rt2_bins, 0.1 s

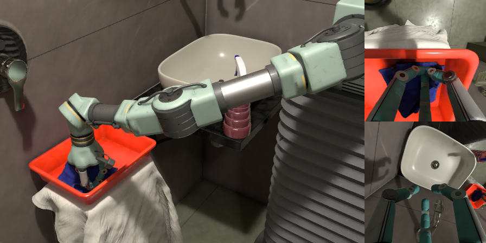R 591 -198 1166, 0 0 -100, 0 100 0, 30, tips 0 -23 147, 20 12 147, -20 12 147. L 557 524 714, 0 0 -100, -53 85 0, 0, tips 0 6 147, 7 -4 147, -5 -4 147. Camera -185 1056 1482, 52 -66 -54, -79 -61 -1

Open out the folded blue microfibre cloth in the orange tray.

0 128 128 128 128 128 128 200 128 128 128 128 128 128 128 128 128 130 128 128 128 128 128 175 128 123 122 123 131 120 133 131 119
